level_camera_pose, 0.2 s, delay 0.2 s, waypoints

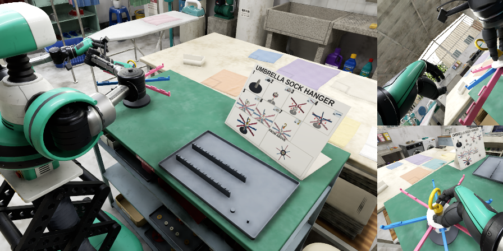R -271 577 1167, 22 74 64, 95 0 -33, 30, tips 14 22 125, 24 67 126, 6 67 125, -10 43 57, -22 41 51. L -431 505 1282, 67 52 53, -58 81 -7, 18, tips 15 -30 125, 24 -63 125, 6 -63 125, -10 -40 66, -21 -39 60. Base. Camera 1578, 0 61 80, 100 0 0
R432644542522574564595500467030t500500500i500500500m500500500r500500500l500500500 L392626570567552553442581493018t500500500i500500500m500500500r500500500l500500500 B500500500

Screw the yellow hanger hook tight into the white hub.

R432644542522574564595500467045t501494500i500509500m501509500r500498507l501498506 L392626571567553553442581493018t499500500l500499499
